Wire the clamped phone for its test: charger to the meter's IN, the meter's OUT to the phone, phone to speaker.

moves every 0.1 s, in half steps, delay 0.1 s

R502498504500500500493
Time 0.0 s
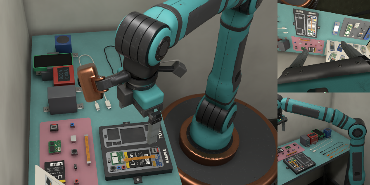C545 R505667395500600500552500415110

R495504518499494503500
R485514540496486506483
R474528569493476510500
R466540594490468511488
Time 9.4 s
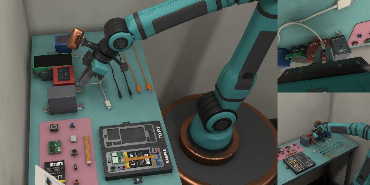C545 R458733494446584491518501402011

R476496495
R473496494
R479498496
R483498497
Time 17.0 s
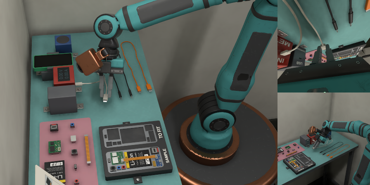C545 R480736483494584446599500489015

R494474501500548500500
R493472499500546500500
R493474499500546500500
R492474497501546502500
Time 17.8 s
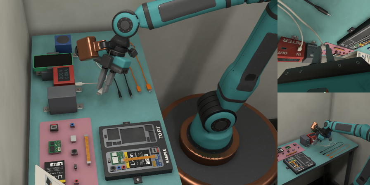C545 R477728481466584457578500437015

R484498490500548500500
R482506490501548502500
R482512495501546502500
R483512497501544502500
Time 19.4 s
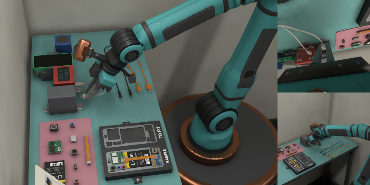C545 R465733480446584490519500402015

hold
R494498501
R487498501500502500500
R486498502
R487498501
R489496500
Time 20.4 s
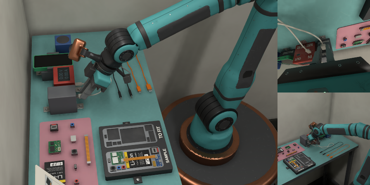C545 R461733480446584490518500402015

R472498495
hold
hold
R490500498
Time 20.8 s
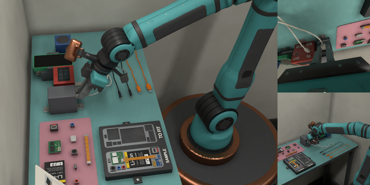C545 R460733479448585491518500402015

R498500501
R501500502
R503498501
hold
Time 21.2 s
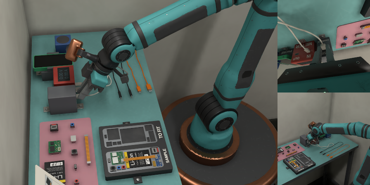C545 R460733479447584490518500402015

hold
R501498502500500500510
hold
hold
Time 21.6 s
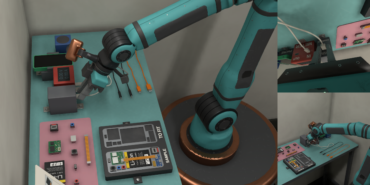C545 R459733479447584490518500402025

R503494501
R510480502500496500500
R520462504500492500500
R531454510500478500500
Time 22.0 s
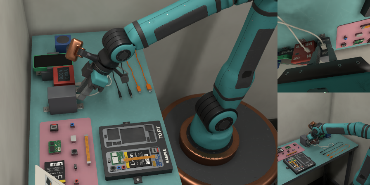C545 R460732480447584490519500402025

R537458514500466500500
R541468519500456500500
R545478521500454500500
R547484522498454501500
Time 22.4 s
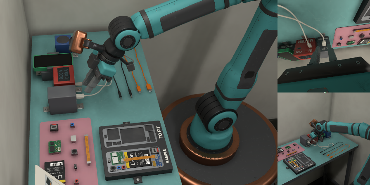C545 R466725482450584479538500408025

R550490523498454501500
R551492525500452500500
R552496527500452500500
R550498528500452500500
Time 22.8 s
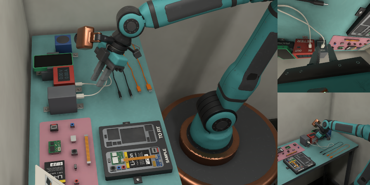C545 R475724486458584466563500422025

R550500528500454500500
R551500530500454500500
R553502529500454500500
R553502529500452500500
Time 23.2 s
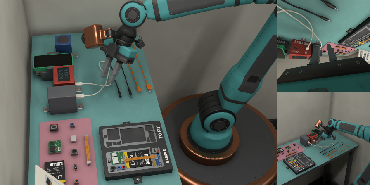C545 R484724491469584455582500443025

R553504529502452499500
R551506530502452499500
R553508531501454497500
R553510529499454498500
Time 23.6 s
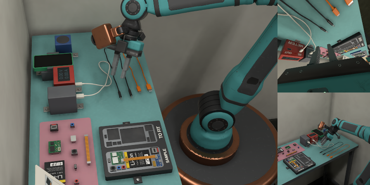C545 R492725496482584449595501468025

R553512531499454498500
R551516530500452500500
R550522528502452499500
R544530524502452499500
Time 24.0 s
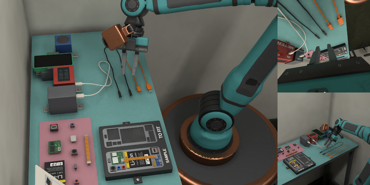C545 R501727501497584445600501496025

R539536518501454497500
R527534512501462497500
R518530505501472497500
R510520502500482500500
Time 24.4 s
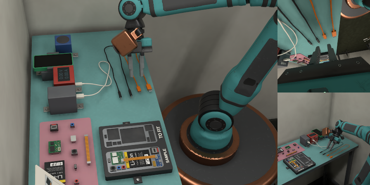C545 R507733504512584447598500522025

R504512500500490500500
R504506500
hold
hold
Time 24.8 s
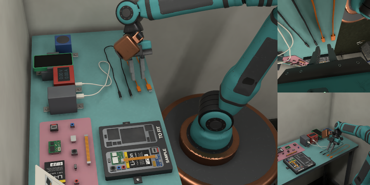C545 R508736504515584448596500528025

hold
hold
R503516497500502500500
R506534493500504500500
R506544493
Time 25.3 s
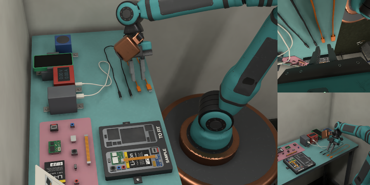C545 R508738503515584448596500527025

R506538495500504500500
R503524497
R503516497
hold
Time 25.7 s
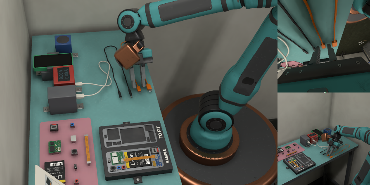C545 R509744502514584448597500526025

R502504499
hold
R503500501500500500475
hold
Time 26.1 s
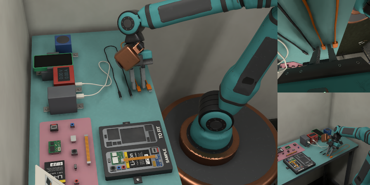C545 R509745502514584448597500526014

hold
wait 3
R499482503500506500500
R494466507500514500500
R487452510500528500500
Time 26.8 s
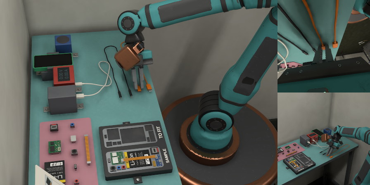C545 R509744502513584447597499524011

R482450513498536501500
R473454514498544501500
R467456519499546503500
R459462521501546502500
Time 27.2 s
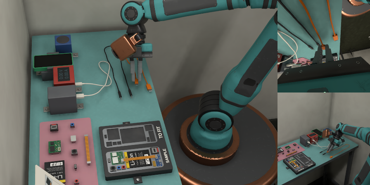C545 R505735504502583445600499502011

R456466524501546502500
R452474524500546500500
R450476525498546501500
R448482526498546501500
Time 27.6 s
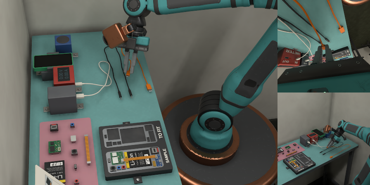C545 R497730508486584447597499474011

R449486528501546502500
R447490528501546502500
R447492528501546502500
R447496528499546503500
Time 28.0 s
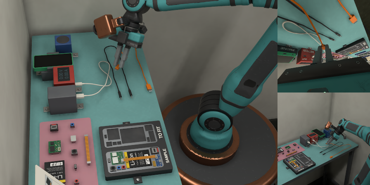C545 R488728513472583452586500448011

R447498528501546502500
R447500528501546502500
R447502528501546502500
R449506528499546503500
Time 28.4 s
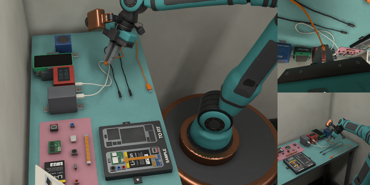C545 R478728518460583462568500427011

R449508528499546503500
R450510525501546502500
R450512525501544502500
R453512523501542502500
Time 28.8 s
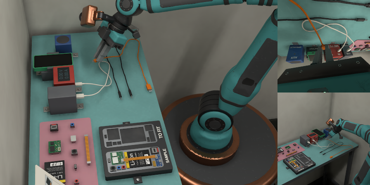C545 R468730522450583474545500411011

R457512522501540502500
R459512516501534502500
R462512513500528500500
R469508510500516500500
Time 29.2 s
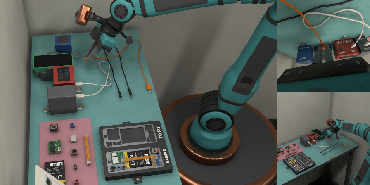C545 R460732526445582487523500403011

R478504505
R490500502
R496498502
hold
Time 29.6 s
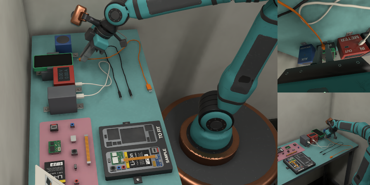C545 R456733527445583490518500402011

hold
hold
R495496502
R486496504499502498500
R485498505
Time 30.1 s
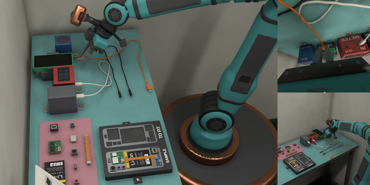C545 R456733527444583490518500402011

R486500504501502497500
R489500500
R487498499
R484496498
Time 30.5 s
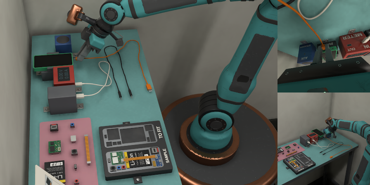C545 R453733528446583490517500402011

R481498497
R479498496
R474498496499500503500
R479498496
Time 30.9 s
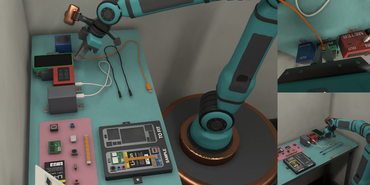C545 R451733527447584491517500402011

R481498497
R490498498
R498498501
R501498502
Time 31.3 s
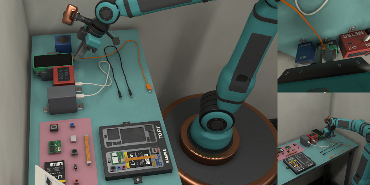C545 R451733527448585490518499402011

R503498501
hold
hold
R500498500501500502510
